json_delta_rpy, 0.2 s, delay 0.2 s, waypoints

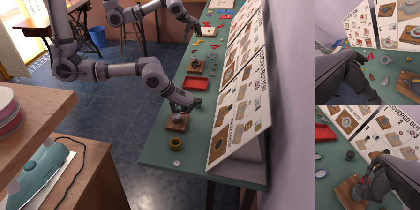R 413 -329 62, 0 0 -100, 100 6 0, 12, tips 15 26 109, 22 62 110, 5 45 63, -12 43 56, -28 40 51. L 487 212 133, 0 0 -100, -77 -64 0, 96, tips 15 12 123, 26 -105 124, 5 -106 125, -16 -106 122, -40 -102 103. Base. Camera 390 -1017 696, -9 76 -65, 99 3 -10

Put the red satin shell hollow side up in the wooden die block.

{"right": {"position": {"x": -23.1, "y": -4.5, "z": 2.8}, "rotation": {"roll": 0.0, "pitch": 0.0, "yaw": -3.5}, "grip": 0.00, "thumb": {"thumb_x": 0.9, "thumb_y": 5.8, "thumb_z": -2.1}, "index": {"index_x": -0.5, "index_y": -5.3, "index_z": -2.6}, "middle": {"middle_x": 0.0, "middle_y": -0.8, "middle_z": 0.7}, "ring": {"ring_x": 0.2, "ring_y": -0.8, "ring_z": -0.4}, "little": {"little_x": 0.2, "little_y": 0.1, "little_z": -0.1}}, "left": {"position": {"x": 0.1, "y": 0.1, "z": -0.2}, "rotation": {"roll": 0.0, "pitch": -0.1, "yaw": -0.8}}, "base": {"forward": -0.1, "left": 0.2, "turn_left": 0.0}}
